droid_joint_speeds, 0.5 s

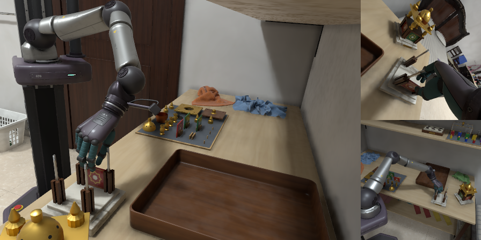R joints -41 75 -52 67 9 47 68, 675 33 110, -11 -17 -98, 57 -82 8, 16, tips 15 31 124, 24 62 125, 6 63 126, -10 40 66, -21 39 59. Torso joints 735. Camera 1263 -113 472, -77 52 -37, 53 84 8

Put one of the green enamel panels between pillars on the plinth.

[-0.22, -0.38, -0.11, 0.19, -0.11, 0.10, -0.21, 0.83, 0.000, 0.000, 0.000, 0.000, 0.000, 0.000, 0.000, 0.000, 0.000, 0.000, 0.000, 0.000, 0.000, 0.000, 0.000, 0.001]
